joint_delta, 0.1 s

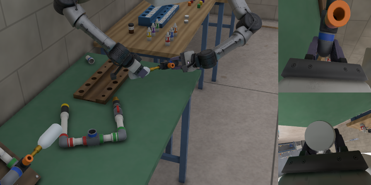R joints 70 82 -111 115 121 -48 91, 302 -343 945, -16 64 -75, -99 -12 11, 44. L joints 48 9 -90 84 124 -61 -17, 279 -146 928, -74 -60 -31, -40 1 92, 34. Torso joints 452. Base. Camera 1591 -951 1730, -77 36 -53, 44 90 -3

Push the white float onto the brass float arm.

R502501500498496496503519 L500503501501500499498466 B500500500
